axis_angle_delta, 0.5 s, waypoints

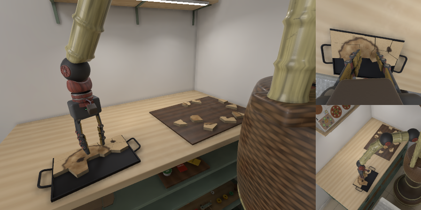R 251 636 55, 0 0 -100, 67 -75 0, 49. Base. Camera -232 392 385, 93 -1 -36, -3 -100 -5

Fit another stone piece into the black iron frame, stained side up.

position: 5.2 -17.0 1.6; rotation: -0.01 0.00 1.00 28.4; gripper: 6.7
base: 0.0 0.0 0.0
